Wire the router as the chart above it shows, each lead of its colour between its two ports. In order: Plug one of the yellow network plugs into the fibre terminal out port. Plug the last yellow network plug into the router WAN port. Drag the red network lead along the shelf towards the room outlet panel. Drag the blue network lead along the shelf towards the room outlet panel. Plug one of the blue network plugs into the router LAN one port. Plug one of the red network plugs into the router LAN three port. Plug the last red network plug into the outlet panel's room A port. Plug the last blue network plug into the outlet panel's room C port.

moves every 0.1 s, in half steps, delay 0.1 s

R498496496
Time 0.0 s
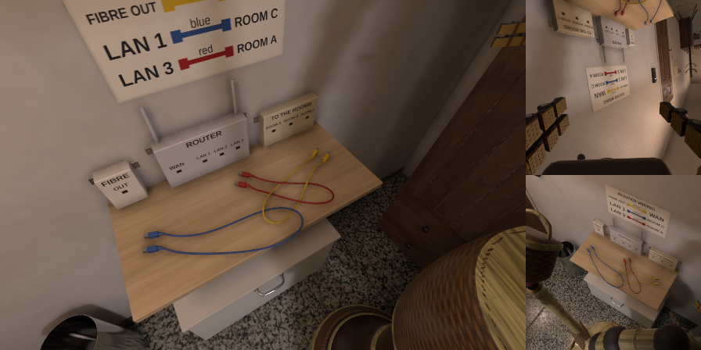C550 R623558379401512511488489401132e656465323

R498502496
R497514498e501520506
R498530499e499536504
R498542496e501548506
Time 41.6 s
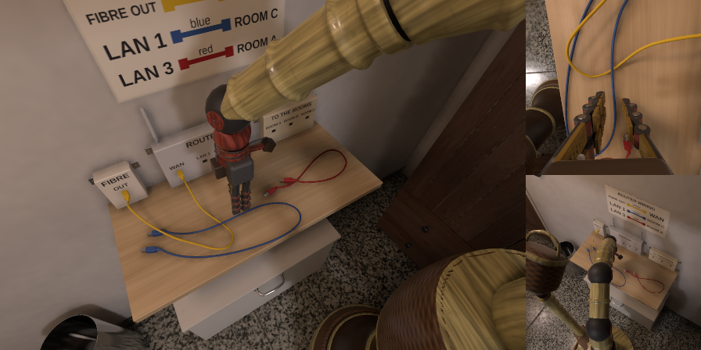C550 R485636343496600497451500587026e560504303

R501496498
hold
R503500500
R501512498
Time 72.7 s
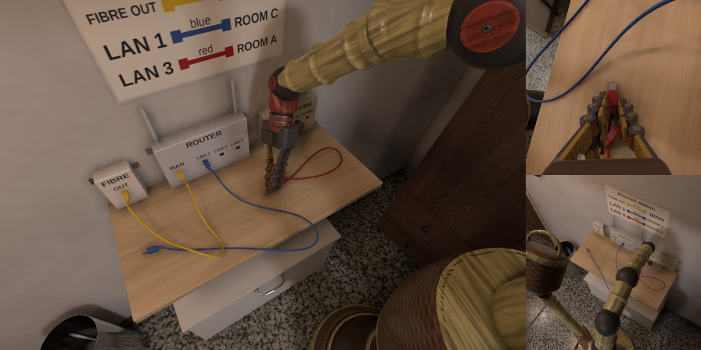C550 R508649368489590457430524568015e569526330

hold
hold
hold
hold
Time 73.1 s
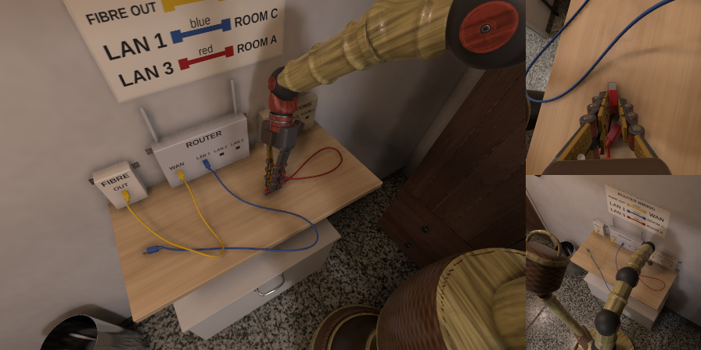C550 R508649368489590457430524568017e569526331

hold
hold
hold
R504492501
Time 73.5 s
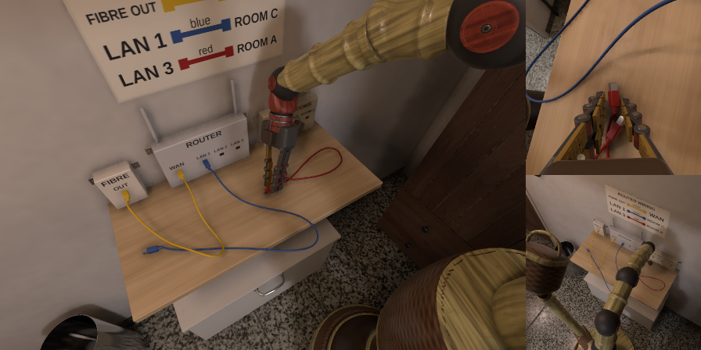C550 R508649368489590457430524568025e569526331

R507484505
R507472510
R507462515
R507460515
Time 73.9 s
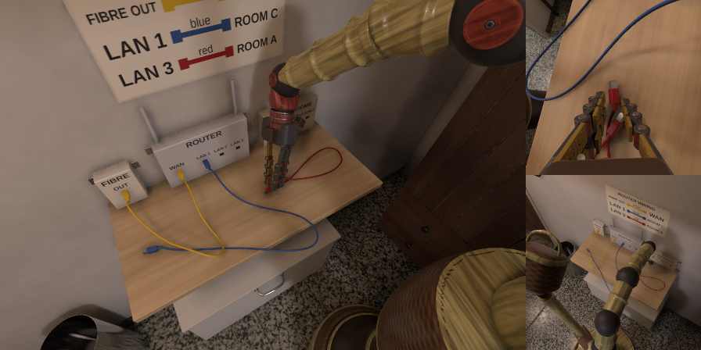C550 R509645370489590457430524568025e570524331

R505464513
R504476508
R503486502
R503494500
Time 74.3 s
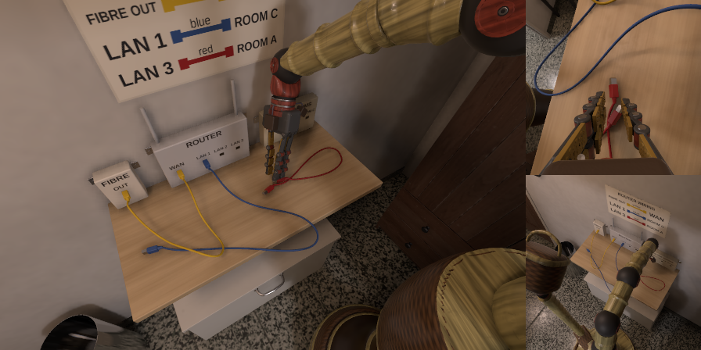C550 R509639373489590457430524568025e571523331

hold
hold
R501512491500498500500
R499526484
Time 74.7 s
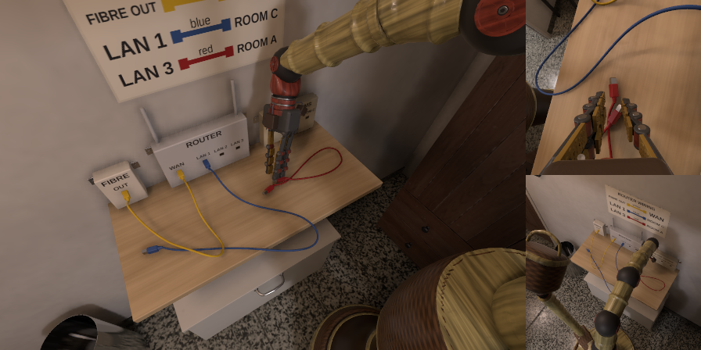C550 R509640373489590457430524567025e571523331

R497534480
R497532480499500502475
R499526484
R501516488
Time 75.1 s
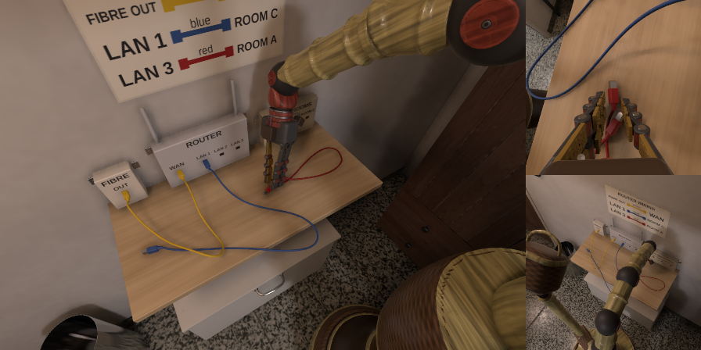C550 R508648369489589456430524567025e569526331

R502506494
hold
hold
hold
